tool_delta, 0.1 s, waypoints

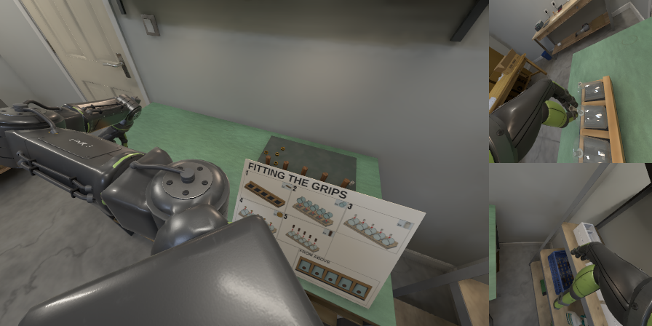R 521 110 -58, 0 100 0, 91 0 41, 96, tips 15 -12 123, 21 106 124, 4 106 125, -13 107 122, -28 104 102. L -489 479 531, -6 100 1, 100 5 5, 3, tips 15 -38 125, 24 -56 126, 6 -55 125, -10 -43 56, -22 -42 51. Base. Head 66 46. Camera 616, 0 72 69, 100 0 0

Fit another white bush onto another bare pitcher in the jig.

R500500500 L501500507500500500497t502492497i498507498m500503498r501501501l500500500 B500500500 E499500
